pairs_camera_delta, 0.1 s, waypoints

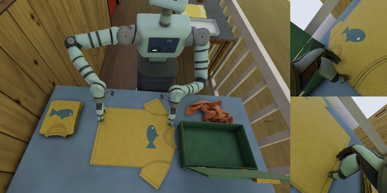R -271 125 931, -5 53 85, -4 85 -53, 46, tips 13 10 105, 18 68 105, 4 69 105. L 155 152 940, -5 53 85, 4 -85 53, 45, tips 12 -10 105, 17 -68 105, 4 -69 105. Base. Camera 1697, 5 -53 -85

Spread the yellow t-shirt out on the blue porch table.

R: position x=+0 y=+6 z=+7 rotation rx=-0.2 ry=-0.1 rz=+0.0 grip=-1 thumb thumb_x=+0 thumb_y=+0 thumb_z=+0 index index_x=+0 index_y=+0 index_z=+0 middle middle_x=+0 middle_y=+0 middle_z=+0 | L: position x=-3 y=+6 z=+6 rotation rx=-0.3 ry=-0.2 rz=-0.4 grip=-1 thumb thumb_x=+0 thumb_y=+0 thumb_z=+0 index index_x=+0 index_y=+0 index_z=+1 middle middle_x=+0 middle_y=+0 middle_z=+0
